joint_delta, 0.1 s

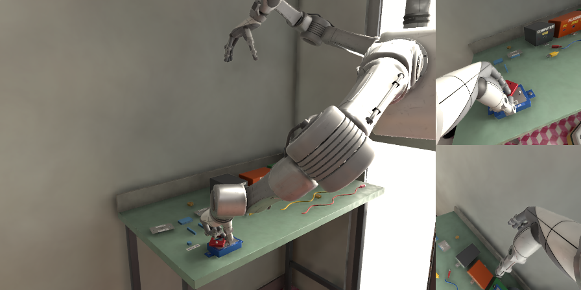R joints 102 39 -56 86 -109 99 -115, 619 11 563, 0 0 -100, 100 0 0, 104, tips 9 -10 133, 25 112 135, 7 113 135, -11 113 131. L joints 1 75 -46 114 48 -15 35, 452 381 32, -6 -33 -94, -96 28 -4, 0, tips 18 -38 122, 19 -60 123, 7 -47 79, -11 -43 70. Torso joints 853. Camera -36 1087 522, 57 -79 -23, -82 -58 -2

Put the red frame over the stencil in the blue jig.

R500500500501500500500500 L459485555518457467546514t498509501i498486500m500500502r500500501
